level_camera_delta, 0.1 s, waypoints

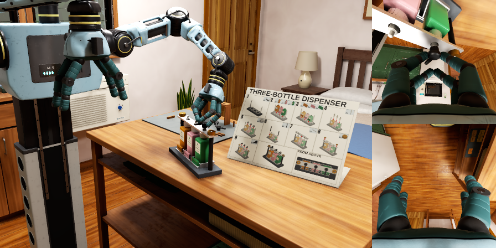R -196 166 691, 0 100 0, 74 0 67, 112, tips 19 -66 131, 19 66 131, -19 66 131, -19 -66 131. L 60 356 1144, -33 85 -41, 80 2 -60, 18, tips 18 17 131, 19 -17 131, -19 -7 128, -19 6 128. Base. Camera 548, 0 31 95, 100 -1 0

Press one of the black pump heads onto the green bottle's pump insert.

R500500500500500500500 L501505500500499499484t500491498i500515495m500503499r500497499 B500500500
